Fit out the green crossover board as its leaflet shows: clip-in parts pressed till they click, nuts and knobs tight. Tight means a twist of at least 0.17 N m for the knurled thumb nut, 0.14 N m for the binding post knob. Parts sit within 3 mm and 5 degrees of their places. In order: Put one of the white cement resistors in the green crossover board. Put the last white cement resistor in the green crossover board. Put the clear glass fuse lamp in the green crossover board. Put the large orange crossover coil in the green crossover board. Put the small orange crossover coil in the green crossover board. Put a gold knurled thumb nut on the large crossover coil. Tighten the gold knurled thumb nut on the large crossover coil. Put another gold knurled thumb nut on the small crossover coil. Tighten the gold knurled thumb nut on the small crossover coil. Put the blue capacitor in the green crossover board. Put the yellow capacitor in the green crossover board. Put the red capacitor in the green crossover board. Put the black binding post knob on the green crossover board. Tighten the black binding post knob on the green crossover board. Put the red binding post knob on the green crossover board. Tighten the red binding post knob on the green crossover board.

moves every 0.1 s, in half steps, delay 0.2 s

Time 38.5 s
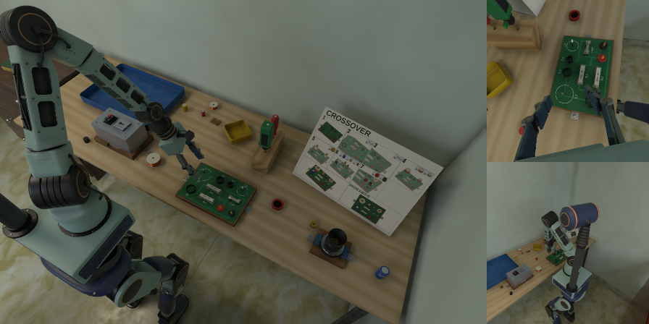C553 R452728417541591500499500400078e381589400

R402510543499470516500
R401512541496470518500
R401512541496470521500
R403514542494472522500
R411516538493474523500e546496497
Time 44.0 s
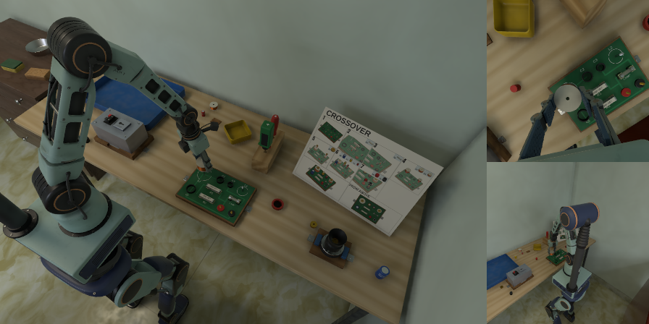C553 R462729419511599509564500424054e421586379

hold
hold
R496504498
R494510495500500497500
R495512496
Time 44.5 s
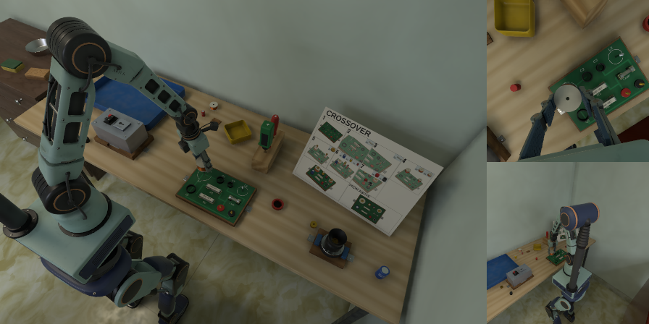C553 R462729419511599509565500424054e421586379

R497508500
R500506500
R500506500
R500504500
hold
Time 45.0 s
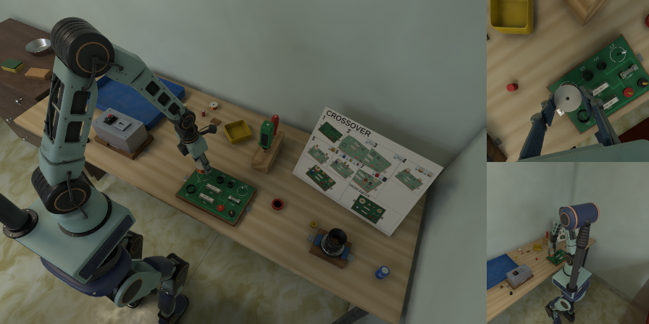C553 R461732418512599510565499424054e422587381

hold
hold
R500506500
R500516500
R500526500
R500530500501500502500
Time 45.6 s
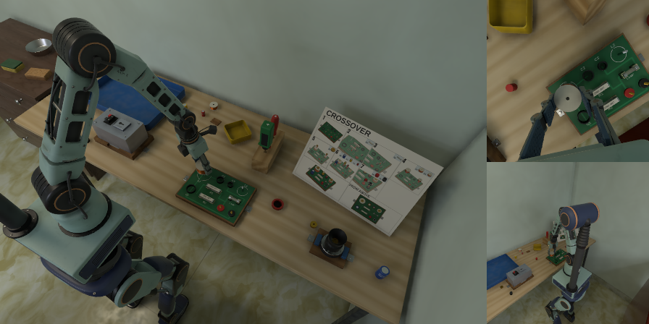C553 R461734418512599510565499424054e423588383

R500526500
R500524500
R500516500
R500510500
R500504500500500500500
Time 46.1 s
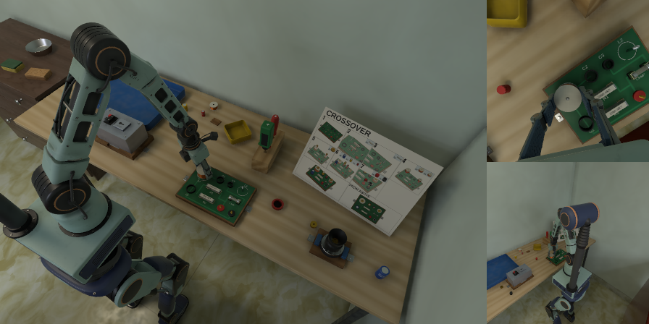C553 R462741418511599510565500424054e428592386

hold
hold
R500504500500500500510
hold
hold
hold
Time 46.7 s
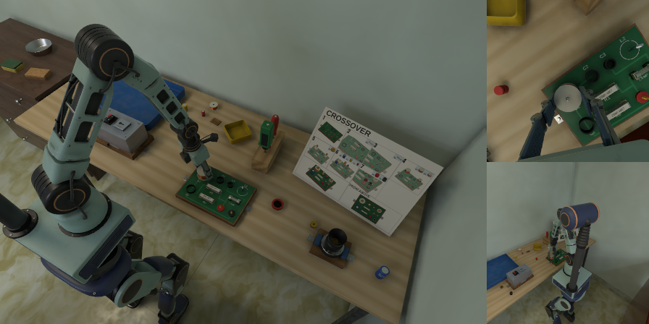C553 R462742418511599510565500424057e429593387

R499486498
R498464497
R503446508
R515438529
R521448557499498498500
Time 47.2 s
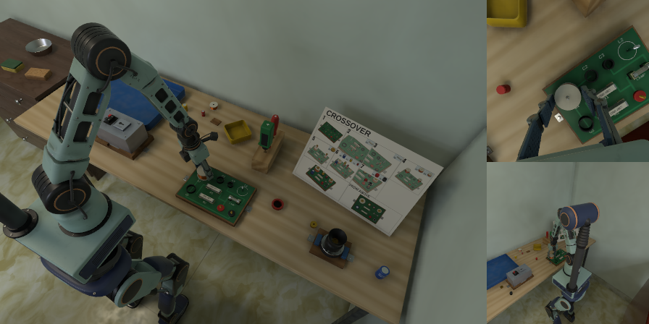C553 R461737418511599510565500424064e425589383

R518476582499496498500
R513494601502496499500
R507502608503496498500e509530548
R503506606503494498500
R502508604505494496500
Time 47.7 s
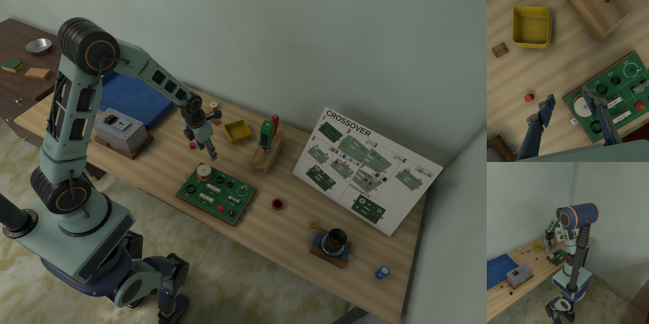C553 R465729439512599511567500426064e423592390

R501508606504494495500
R498508605504492495500
R499508607506490495500
R501510606508488494500
R498508605508488494500
